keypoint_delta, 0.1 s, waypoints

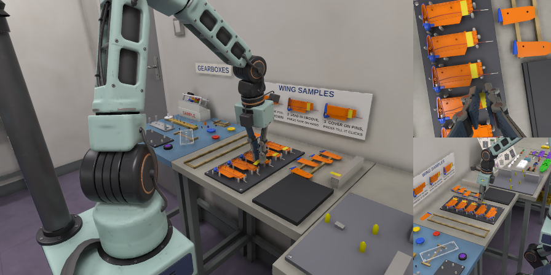R 138 373 730, 12 98 13, 73 0 -68, 12. Base. Camera 423, -3 38 92, 100 7 0

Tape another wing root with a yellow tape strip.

R486505505507500496497500499 B500500500
